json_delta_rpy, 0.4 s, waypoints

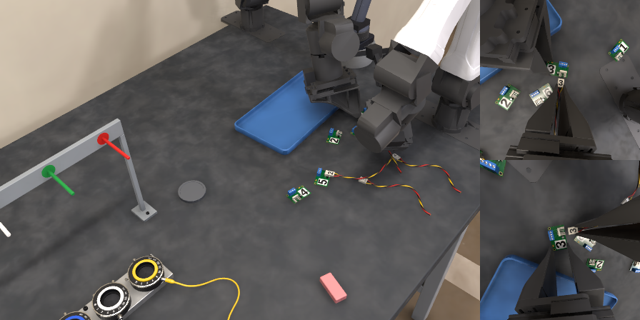R 177 150 17, 2 32 -95, 60 75 27, 24. L 180 196 27, -31 -39 -87, -78 63 -1, 9. Camera 871 606 652, -45 -56 -69, -74 67 -5

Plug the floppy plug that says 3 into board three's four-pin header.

{"right": {"rotation": {"roll": -0.1, "pitch": -0.1, "yaw": 0.0}, "grip": 0.18}, "left": {"position": {"x": -3.1, "y": -3.7, "z": -1.7}, "rotation": {"roll": -0.4, "pitch": -0.5, "yaw": 0.0}, "grip": 0.00}}
